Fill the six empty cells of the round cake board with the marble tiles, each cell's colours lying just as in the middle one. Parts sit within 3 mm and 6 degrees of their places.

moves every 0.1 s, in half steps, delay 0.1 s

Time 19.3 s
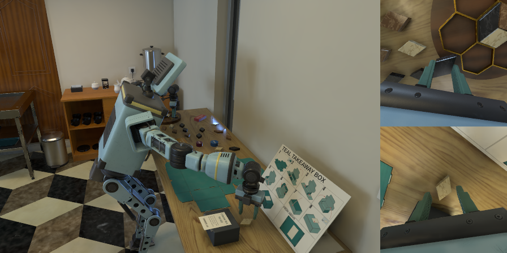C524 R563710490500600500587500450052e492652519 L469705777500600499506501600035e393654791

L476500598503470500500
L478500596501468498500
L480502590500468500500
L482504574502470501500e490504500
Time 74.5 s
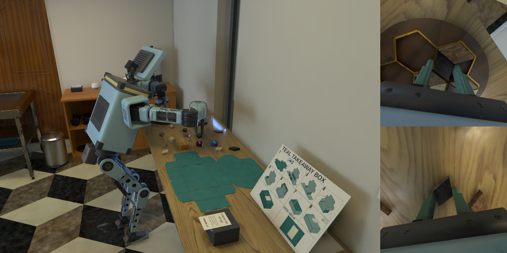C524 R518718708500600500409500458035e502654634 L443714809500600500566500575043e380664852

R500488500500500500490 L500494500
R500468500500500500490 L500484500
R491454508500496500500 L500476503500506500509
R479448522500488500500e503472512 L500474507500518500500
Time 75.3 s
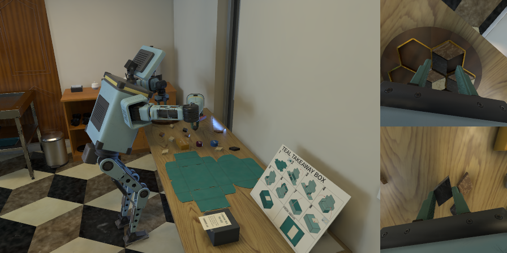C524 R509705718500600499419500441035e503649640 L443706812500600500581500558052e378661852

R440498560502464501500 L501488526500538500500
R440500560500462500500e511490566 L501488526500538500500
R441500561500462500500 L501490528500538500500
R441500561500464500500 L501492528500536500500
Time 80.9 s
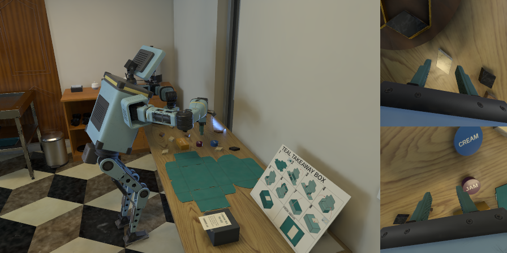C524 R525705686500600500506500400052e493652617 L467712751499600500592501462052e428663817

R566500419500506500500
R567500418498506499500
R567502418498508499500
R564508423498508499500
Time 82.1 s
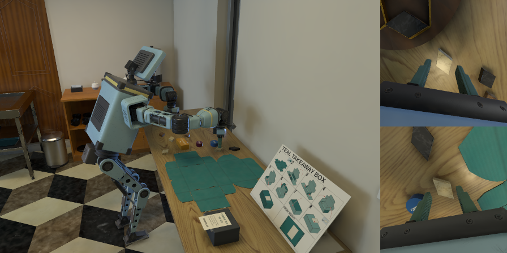C524 R549712657500600500495500400052e488654611 L467712751499600500592500462052e428664817

L500516497501494498500
L500532497501488498500
L500530497500490500500
L501518498
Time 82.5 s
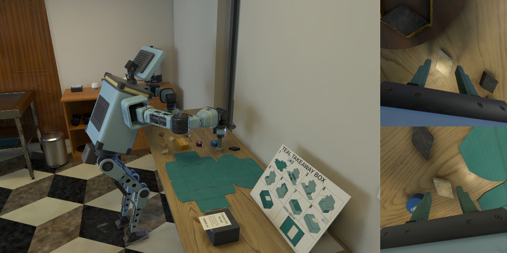C524 R549712657500600500495500400052e488654611 L467716750500600500594500467052e428666817

L500510500
hold
hold
L500500500500500500460
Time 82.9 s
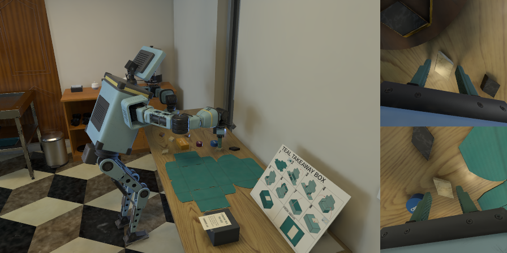C524 R549711657500600500495500400052e488654611 L467718750500600500595500468052e428667817

L500500500500500500460
L500500500500500500460
L500500500500500500465
L500496500
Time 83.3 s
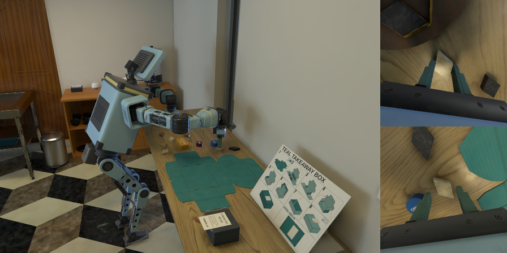C524 R549711657500600500495500400052e488654611 L467718750500600500595500468035e428667817

L500478500
L498456506
L492446527
L487448550500498500500
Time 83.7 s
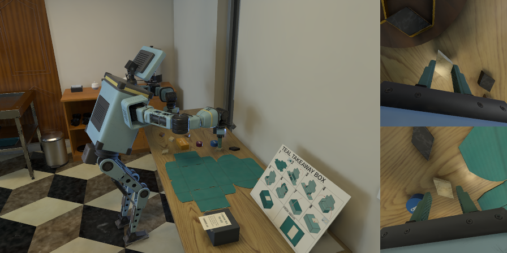C524 R549712657500600500495500400052e488654611 L466711752500600500595500468035e428665817

L479468577500496500500e455478559
L474484598500494500500e437486573
L473494605499494502500
L473500605499494502500
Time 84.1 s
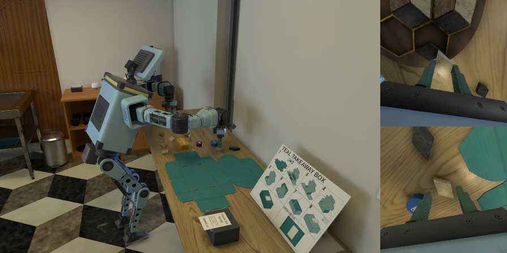C524 R549711657500600500495500400052e488654611 L461705773500600500596500472035e415661834

L472500607500494500500
L470500605502496501500
L470500605502496501500
L473500602500494500500e417494543
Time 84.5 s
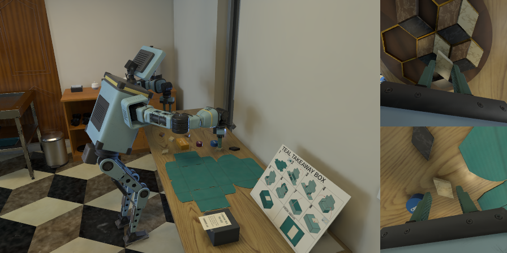C524 R549711657500600500495500400052e488654611 L454705796500600500597500475035e396661846

L475502596500494500500e423492535
L478504586500494500500
L484510561
L492514534502496501500
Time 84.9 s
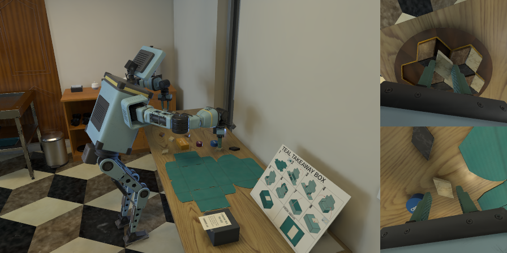C524 R549711657500600500495500400052e488654611 L449706814500600499598500479035e382661852

L498508513502498501500
L500502503
hold
hold
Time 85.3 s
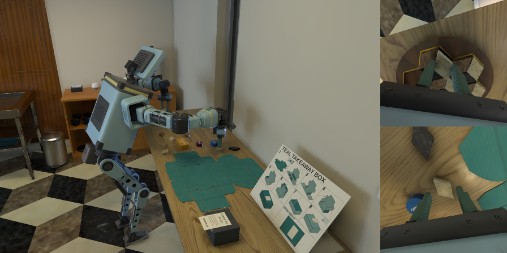C524 R549712657500600500495500400052e488654611 L449707816500600500598500480035e381661852

R498518499 L501508498
R497534500500498500500 L500518497
R498534499 L498522499
R500520500 L500518500
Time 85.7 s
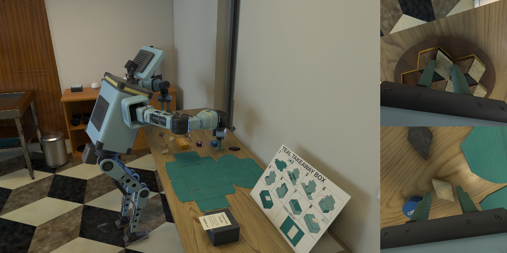C524 R549717657500600500496500400052e488655611 L449711816500600500598500480035e381663852

R500510500 L500510500
hold
L500500500
R500500500
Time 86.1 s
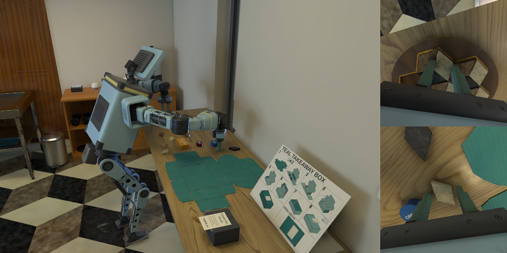C524 R549718657500600500496500400052e488655611 L449712816500600500598500480035e381663852

hold
hold
R500500500500500500460 L500500500500500500510
R500500500500500500460 L500500500500500500508
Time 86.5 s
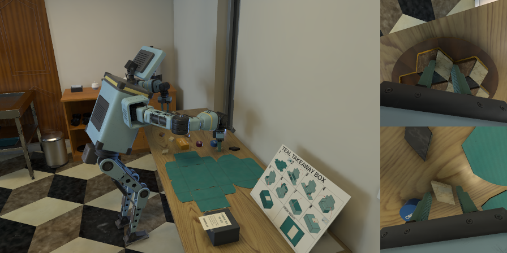C524 R549718657500600500496500400043e488655611 L449712816500600500598500480035e381664852

R500500500500500500460
R500500500500500500490
R500488500500500500490 L500490503
R499466502500500500490 L500472507
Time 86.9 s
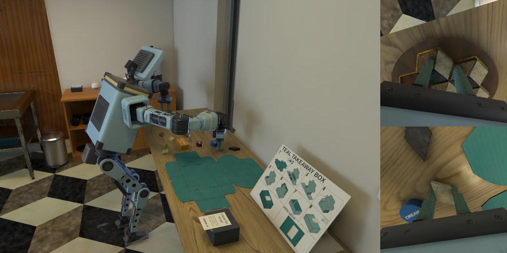C524 R549717657500600500496500400035e488655611 L449711816500600500598500480043e381663852

R490450513500496500500 L495460526500498500509
R477444530500490500500 L489460554
R463454552500484500500 L486468575500498500500
R450474573500478500500 L484476581500496500500
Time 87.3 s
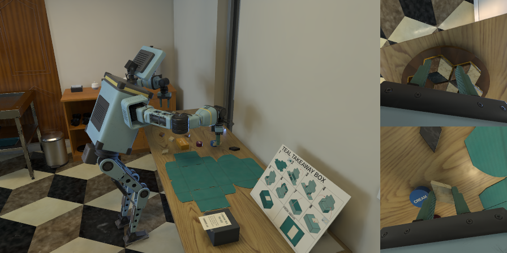C524 R544707663500600500503500400035e488653611 L447703827500600500598500481052e376660853

R440488585502474501500 L487486568500496500500e464486508
R436498587502472501500 L492498544500496500500
R436500587500472500500e521492528 L496504522
R437500590500472500500e525488536
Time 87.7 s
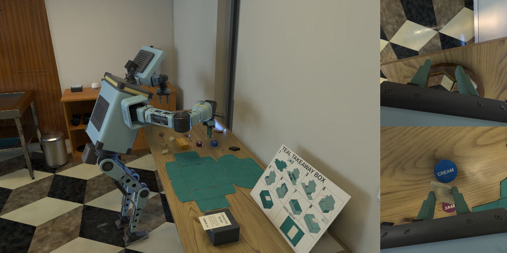C524 R531705682501600500523500403035e492652616 L445702837500600500599500484052e370658854

R437500590500472503500
R438500589500472503500
R438500589502472501500
R437500590500472500500
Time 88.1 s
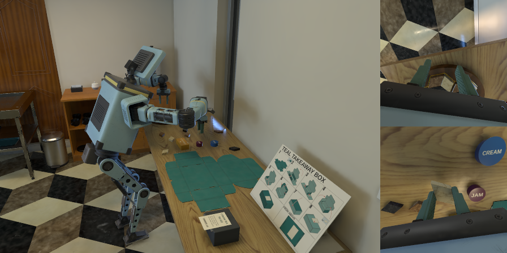C524 R519705699500600500541500409035e497651624 L445702837500600500599500484052e370658854

R438500589500472500500e530492570
R435500589502472501500e526486578
R435498589502472501500
R438498589500472500500
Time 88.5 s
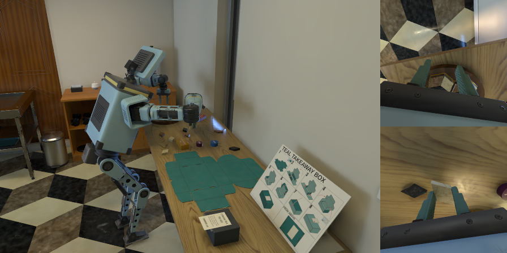C524 R503705721500600500562500422035e505649645 L445702837500600500599500484052e370658854

R438500589500472500500
R438500589502472501500
R435500589502472501500e502494600
R436500587502472501500
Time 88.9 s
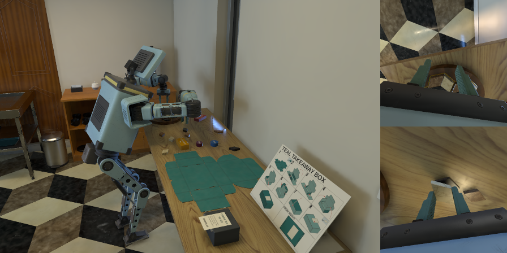C524 R489705741500600499577500437035e507649667 L445702837500600500599500484052e370658854

R438500589501472498500
R438498589501472498500
R438500589502474501500
R435500589502472501500
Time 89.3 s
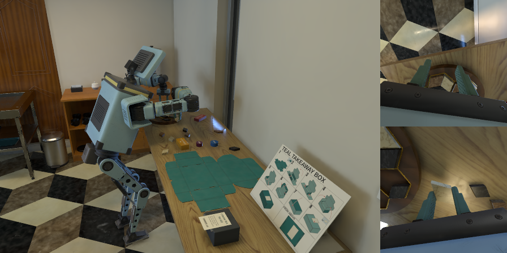C524 R475705761500600500589500454035e503649689 L445702837500600500599500484052e370658854

R440502583500472500500e462496594
R446502577500472500500
R457508560503476500500
R472514537503482500500
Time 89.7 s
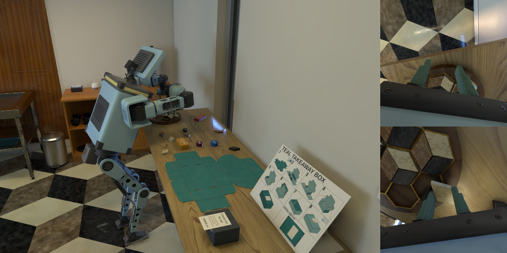C524 R463706777500600500596500474035e494649707 L445702838500600500599500484052e370658854

R490514517500488500500
hold
hold
hold
